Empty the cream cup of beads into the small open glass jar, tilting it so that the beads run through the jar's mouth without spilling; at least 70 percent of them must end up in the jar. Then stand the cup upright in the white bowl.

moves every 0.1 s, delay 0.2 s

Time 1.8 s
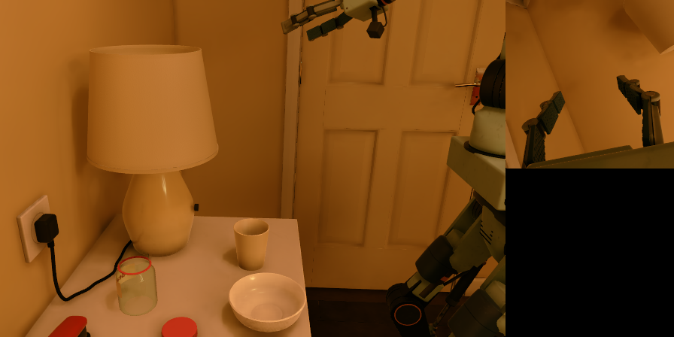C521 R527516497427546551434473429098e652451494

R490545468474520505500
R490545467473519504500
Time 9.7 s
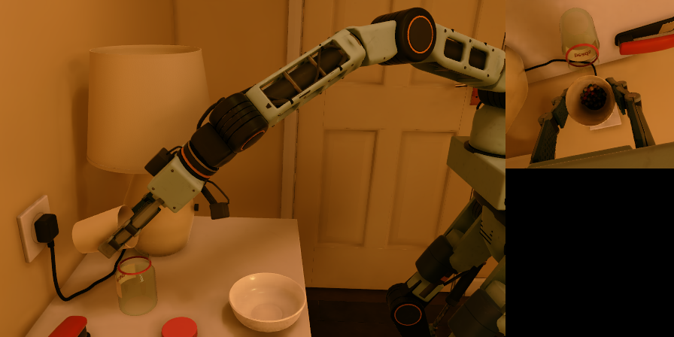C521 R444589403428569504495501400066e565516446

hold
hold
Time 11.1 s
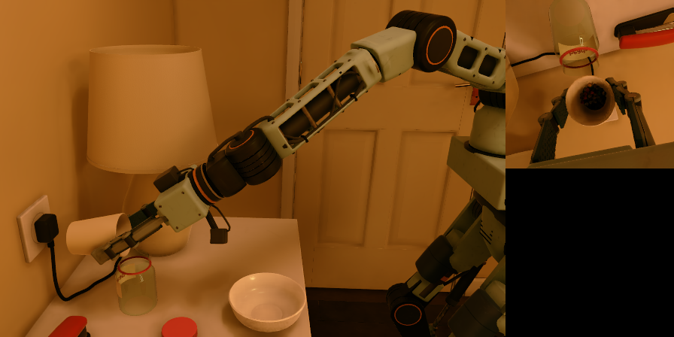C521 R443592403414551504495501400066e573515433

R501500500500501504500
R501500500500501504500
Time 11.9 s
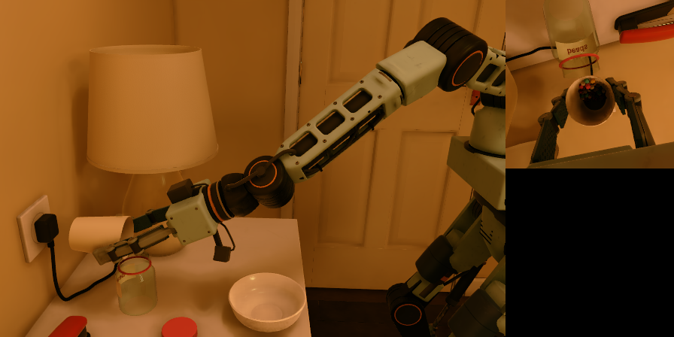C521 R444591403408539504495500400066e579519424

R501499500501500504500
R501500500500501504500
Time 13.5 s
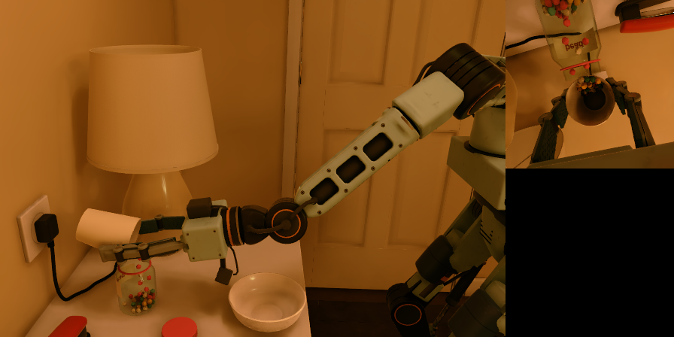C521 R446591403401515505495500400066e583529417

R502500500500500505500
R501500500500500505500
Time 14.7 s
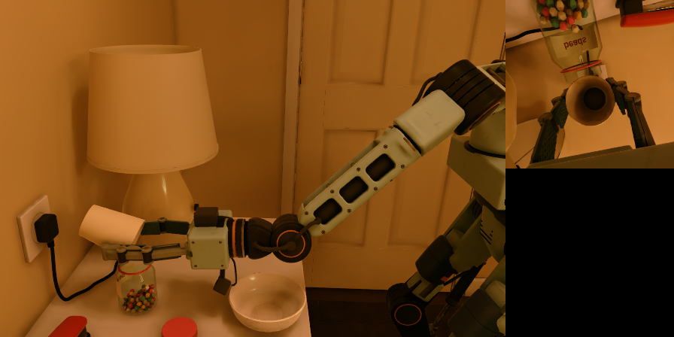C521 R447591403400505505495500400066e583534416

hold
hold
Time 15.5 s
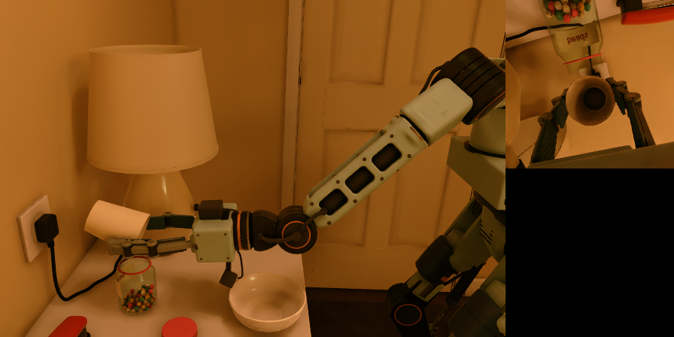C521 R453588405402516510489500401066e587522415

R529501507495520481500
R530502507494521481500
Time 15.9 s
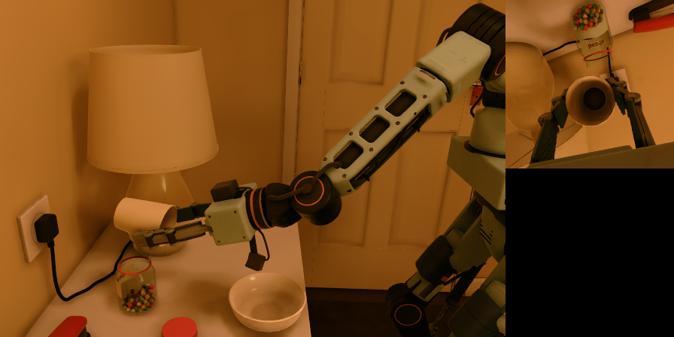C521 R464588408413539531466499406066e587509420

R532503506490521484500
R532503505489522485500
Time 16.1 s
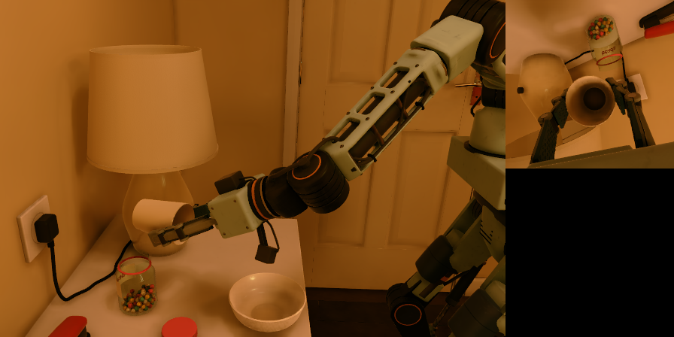C521 R471588410425552541451500413066e584506424

R531502505488522485500
R532503504486522486500
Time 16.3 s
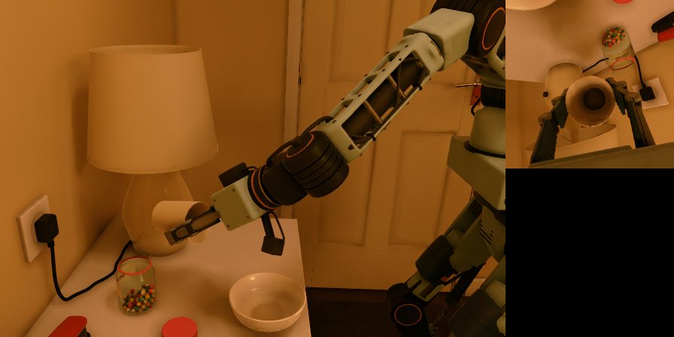C521 R478589411439563547438499421066e582506427

R530502502485521488500
R528502500485521489500
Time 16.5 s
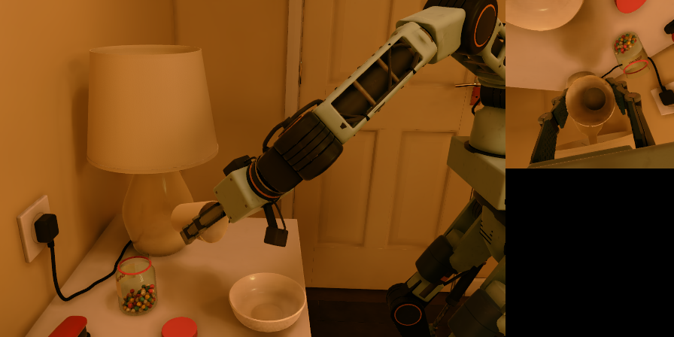C521 R484589412454574550426500433066e579505430

R527502499484522489500
R525501498483522490500
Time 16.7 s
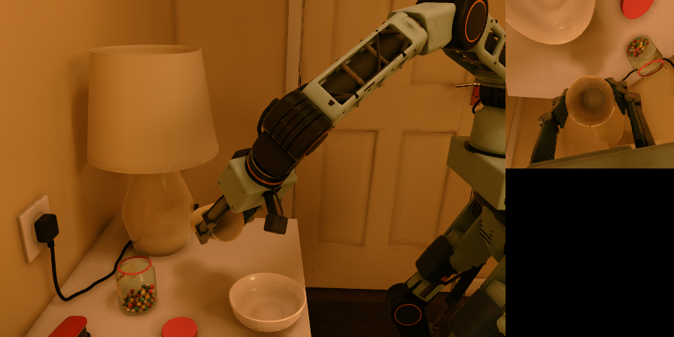C521 R492590413471584546415499448066e578504433

R522500497482521493500
R520501496482521494500
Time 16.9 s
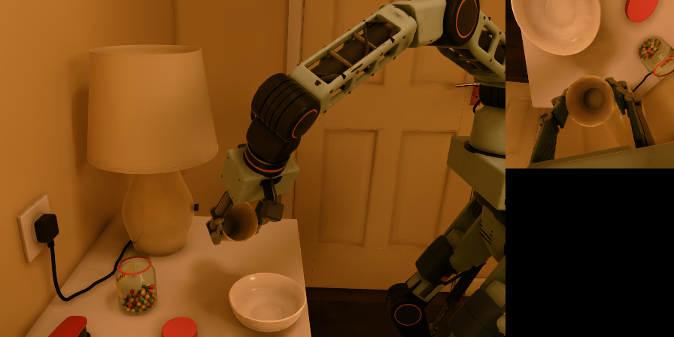C521 R498590412484591538407500463066e576502437

R517500494482521495500
R514500492481522497500
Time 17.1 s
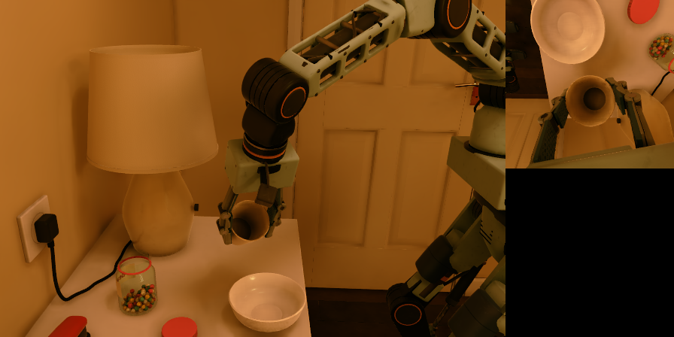C521 R501590412491595530404499474066e575498442

R512500491481522499500
R510499490481521500500
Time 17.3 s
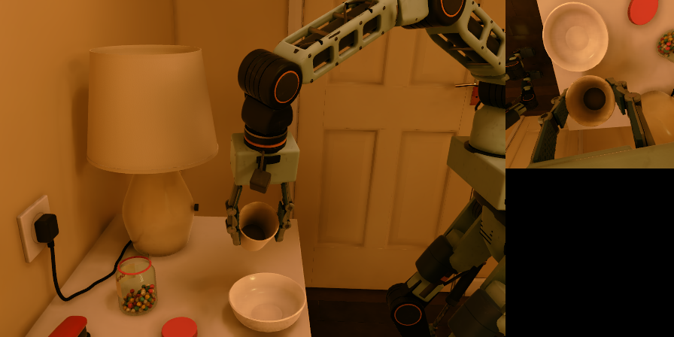C521 R505590410498598518401500490066e575494447

R507499489482520502500
R505499489482521503500
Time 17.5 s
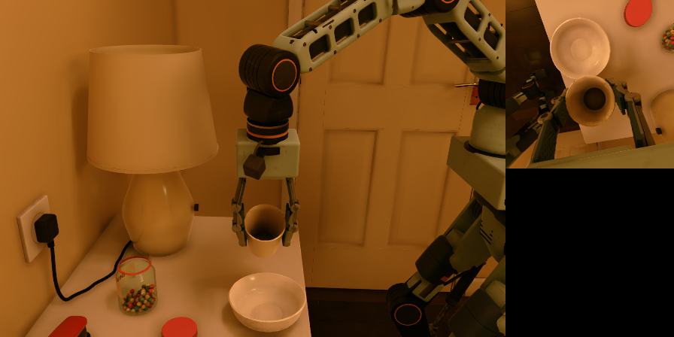C521 R507590408500600503400499506066e576488453

R503499489482521504500
R501500488483520506500
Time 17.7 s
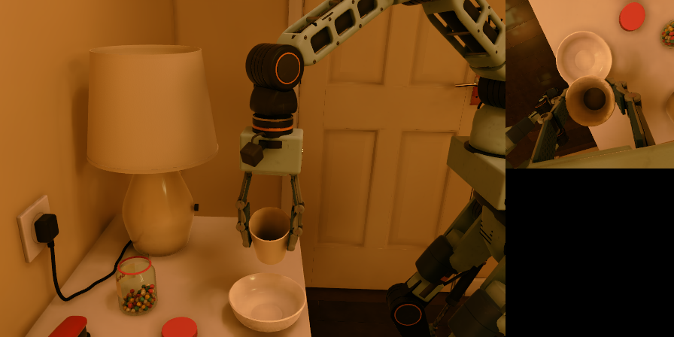C521 R509590405497599490402499522066e578483457

R499501488485520508500
R497501487486520508500
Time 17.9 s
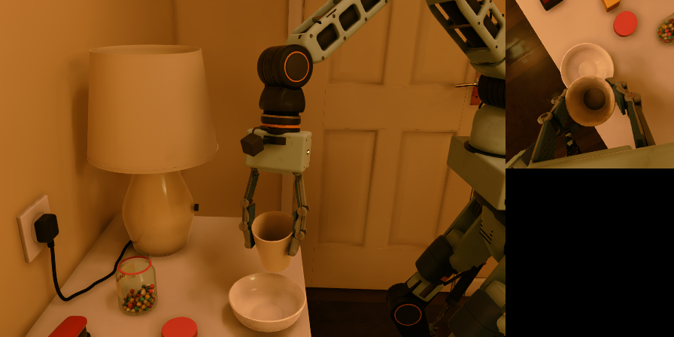C521 R509590403491597477407500537066e580479461

R494503486489516507500
R492506486493511505500
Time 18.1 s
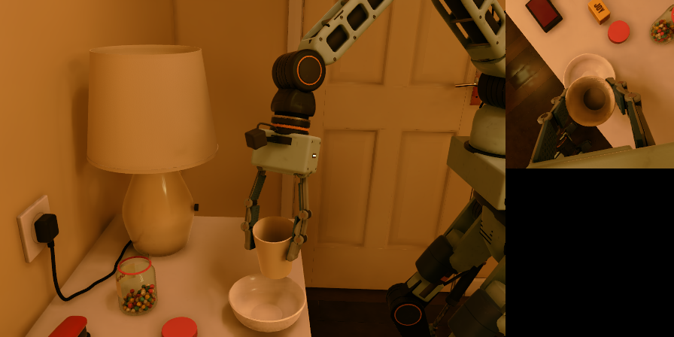C521 R509591400481593468414500552066e583476463

R494509489497506502500
R496508493
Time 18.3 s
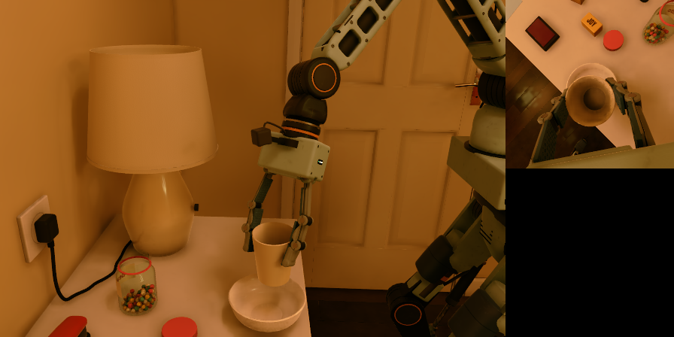C521 R508592397473589464421500561066e583476462

R498505497
hold
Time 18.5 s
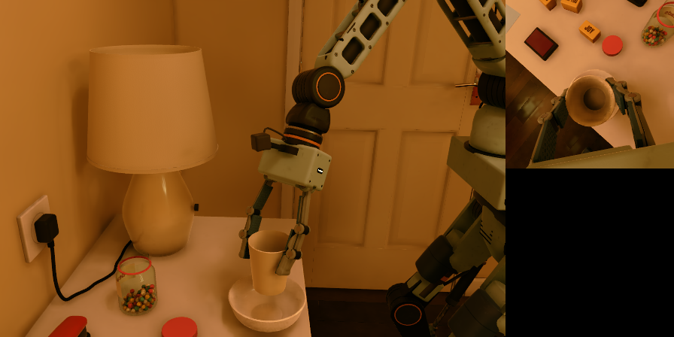C521 R506594395471588464423500563066e582478460

hold
hold
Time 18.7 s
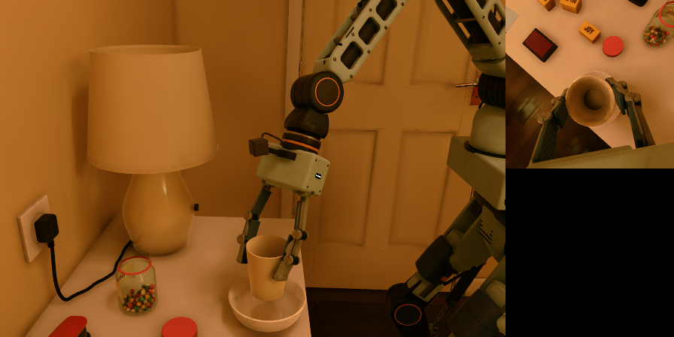C521 R506595394471588464423500563066e582478460

R500504500
R500508499
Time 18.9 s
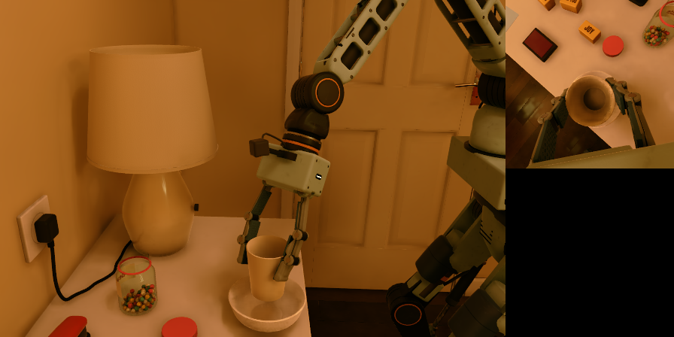C521 R506594394470588464423500563066e582478460

R500513499
R500517500
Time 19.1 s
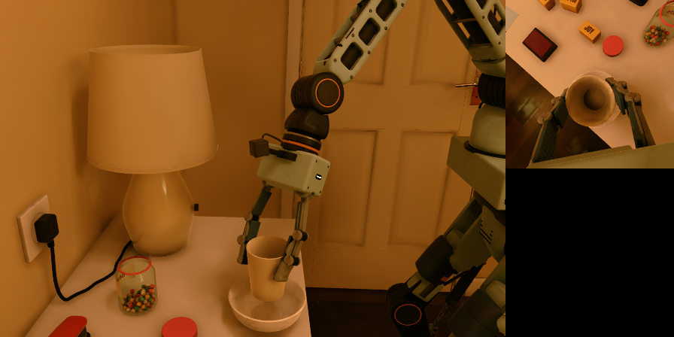C521 R506596394471588464423500563066e581479459

R500517500
R500515500
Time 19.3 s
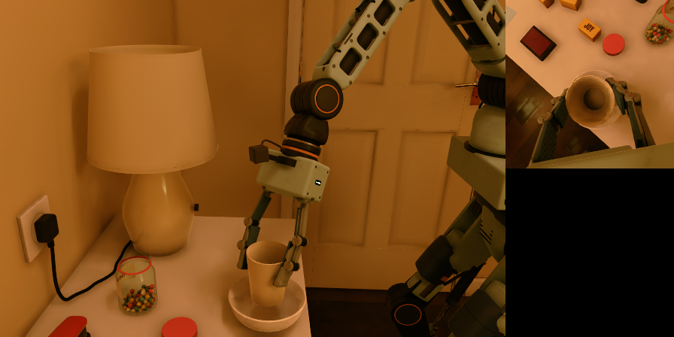C521 R506600394471588464423500563066e579481459

R500512500
R500510500
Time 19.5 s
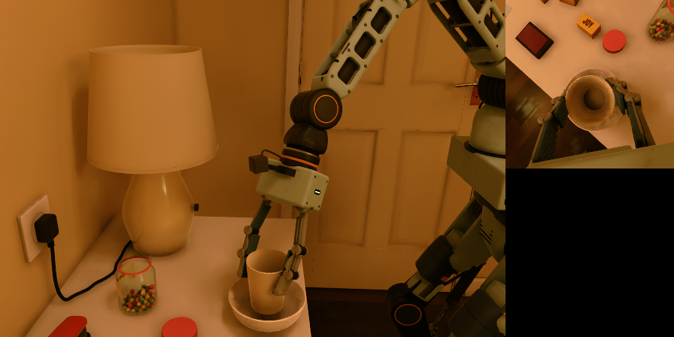C521 R506603394471588464423500563066e578483459

R500507500
R500503500
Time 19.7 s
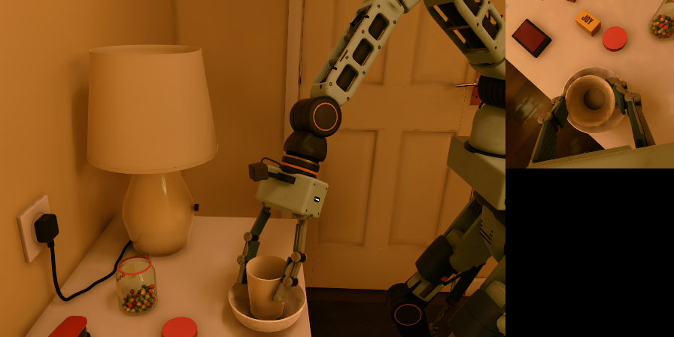C521 R506606394471588464423500563066e577484458

R500503500
hold
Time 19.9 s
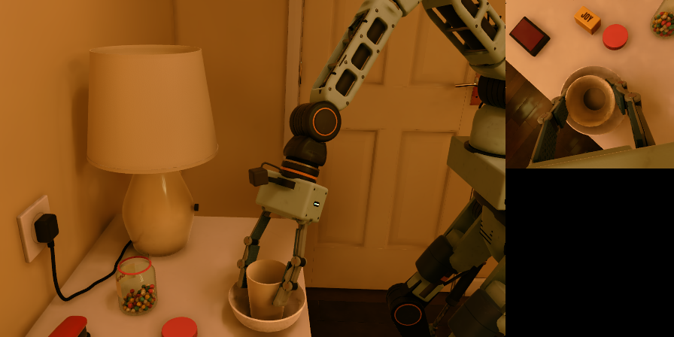C521 R506606394471588464423500563066e577484458

hold
R500500500
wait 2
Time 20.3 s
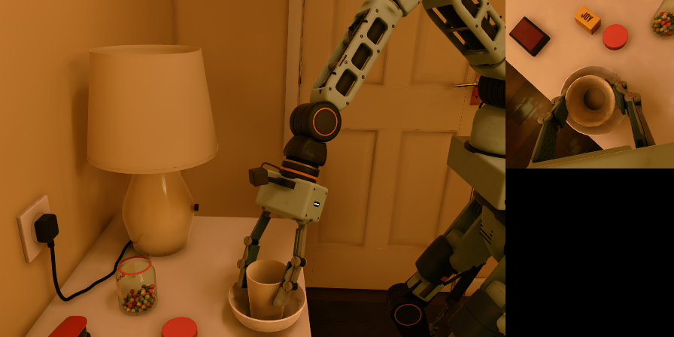C521 R506606394471588464423500563066e577484458

hold
R500501500500500500523
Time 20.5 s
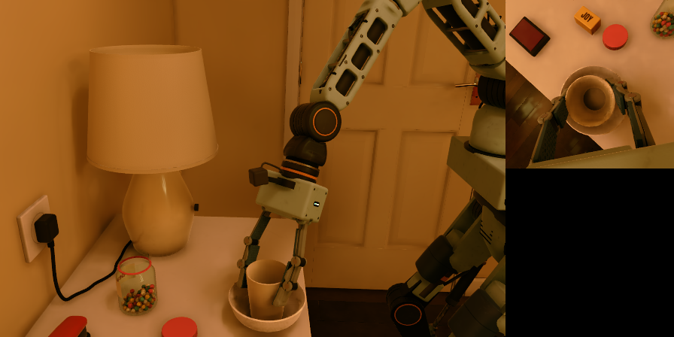C521 R506606394471588464423500563066e577484458

hold
hold
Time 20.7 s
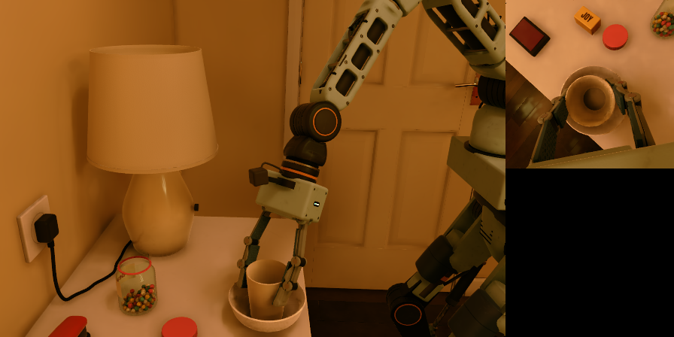C521 R506606394471588464423500563068e577484458

hold
hold
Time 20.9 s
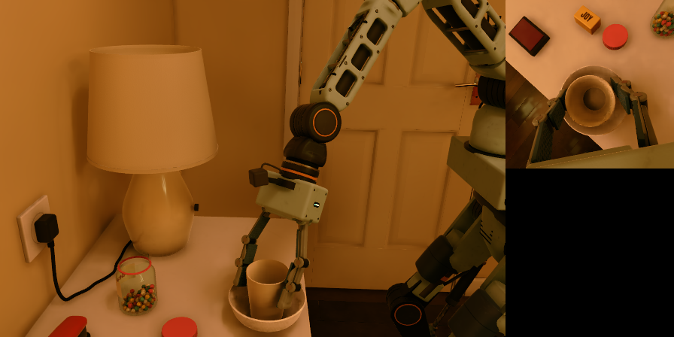C521 R506606394471588464423500563090e577484458

hold
R500498500
R502494502
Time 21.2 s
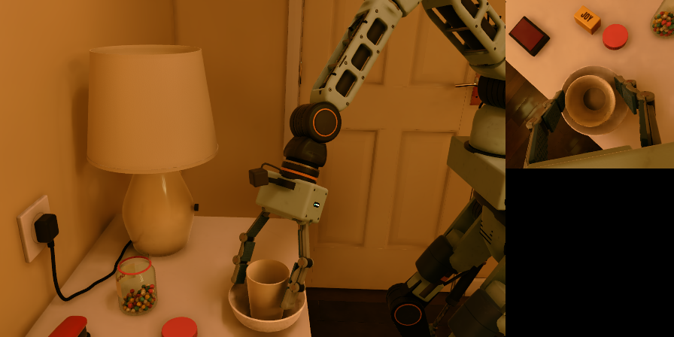C521 R506606394471588464423500563090e577484458

R504486505
R506475508
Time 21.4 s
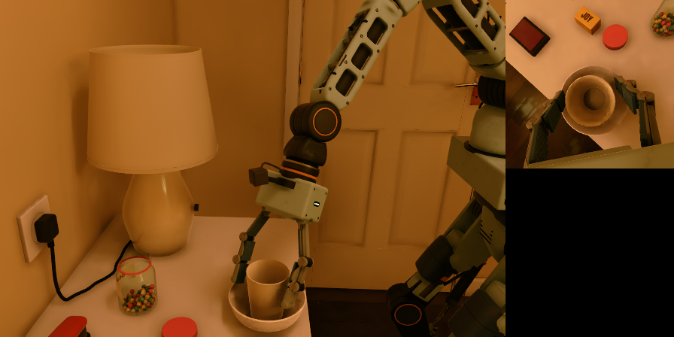C521 R507605395471588464423500563090e577484459

R508467511
R511464513
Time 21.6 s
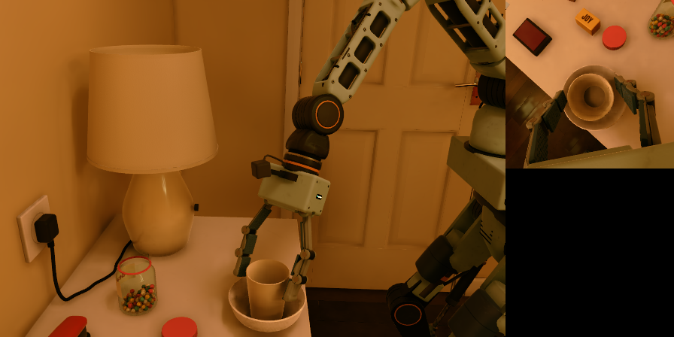C521 R508598397470588463423500563090e580480461

R512465513
R510469513
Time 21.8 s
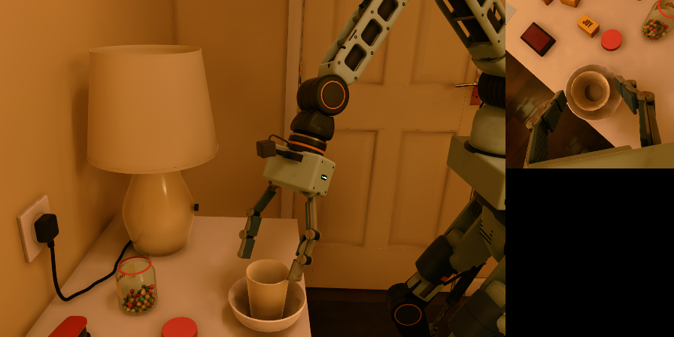C521 R511590400470588464423500563090e585474464

R508475511
R506484507
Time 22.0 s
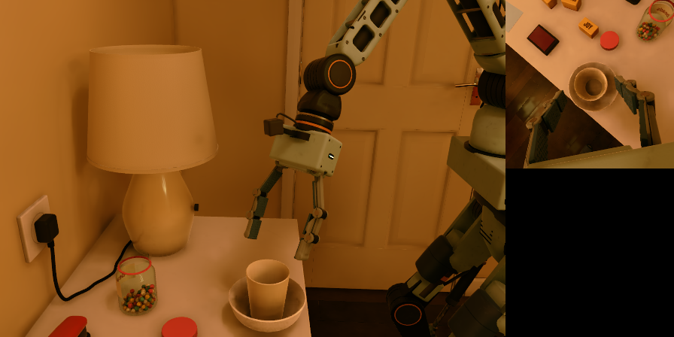C521 R513583402470588464423500563090e590469467

R504491504
hold
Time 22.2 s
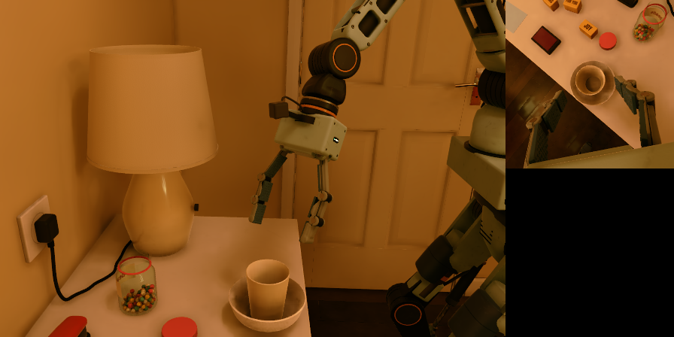C521 R514581404470588464423500563090e592467468

hold
hold
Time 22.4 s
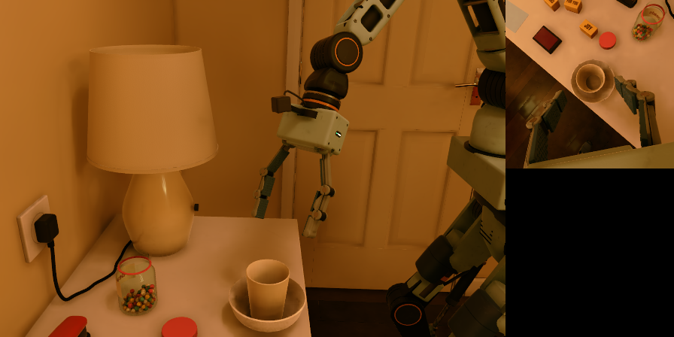C521 R514580404470588464423500563090e593466469

hold
hold
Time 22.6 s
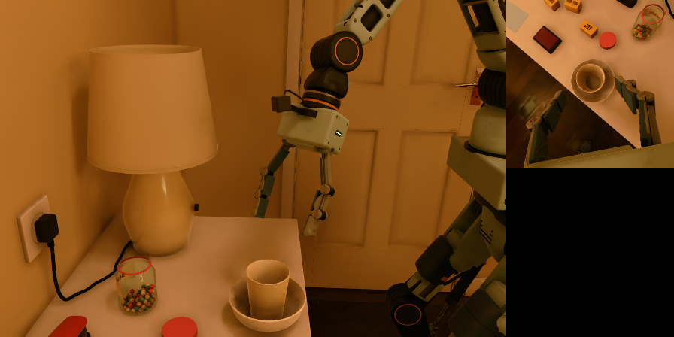C521 R514580404471588464423500563090e593466469

hold
hold
